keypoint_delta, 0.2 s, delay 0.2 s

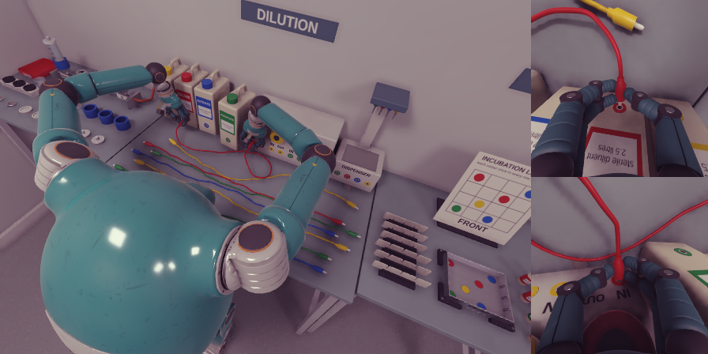R -1 731 789, -12 96 24, -92 -20 34, 10, tips 0 -15 145, 12 13 146, -12 12 147. L -306 722 898, 19 97 11, -91 13 40, 7, tips 0 13 144, 12 -12 146, -12 -10 145. Base. Camera 784, 6 76 64, 100 -8 0

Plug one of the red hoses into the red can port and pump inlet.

R495504491512500505500497512t500497500i500503500m500503500 L500500500507499498494501504t500471483i500523488m500524486 B500500500
